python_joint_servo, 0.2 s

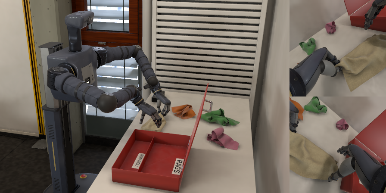R joints 81 18 -100 111 -141 82 -83, 488 24 878, 2 3 -100, 100 6 2, 92, tips 15 -8 124, 21 98 126, 4 101 126, -13 101 121, -28 100 104. L joints 81 67 -110 115 47 -29 61, 498 224 842, -2 -26 -97, -97 24 -5, 0, tips 15 -37 124, 21 -51 126, 2 -47 125, -12 -46 122, -27 -49 109. Torso joints 678. Base. Camera 1031 -1624 1747, -31 87 -38, 94 33 0
right.servo_j([1.409, 0.320, -1.750, 1.934, -2.469, 1.432, -1.441])
right.gripper.move(0.092)
right.move_thumb(0.015, -0.008, 0.124)
right.move_index(0.021, 0.098, 0.126)
right.move_middle(0.004, 0.101, 0.126)
right.move_ring(-0.013, 0.101, 0.121)
right.move_little(-0.028, 0.100, 0.104)
left.servo_j([1.417, 1.173, -1.913, 2.000, 0.822, -0.505, 1.073])
left.gripper.move(0.000)
left.move_thumb(0.015, -0.037, 0.124)
left.move_index(0.021, -0.051, 0.126)
left.move_middle(0.002, -0.047, 0.125)
left.move_ring(-0.012, -0.046, 0.122)
left.move_little(-0.027, -0.049, 0.109)
torso.move(0.678)
base.move(0.000, 0.000, 0.000)

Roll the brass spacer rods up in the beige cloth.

right.servo_j([1.387, 0.281, -1.757, 1.893, -2.491, 1.427, -1.422])
right.gripper.move(0.094)
right.move_index(0.021, 0.102, 0.125)
right.move_middle(0.004, 0.102, 0.126)
right.move_ring(-0.012, 0.101, 0.121)
right.move_little(-0.028, 0.101, 0.104)
left.move_thumb(0.018, -0.065, 0.112)
left.move_index(0.019, -0.033, 0.118)
left.move_middle(0.005, -0.039, 0.120)
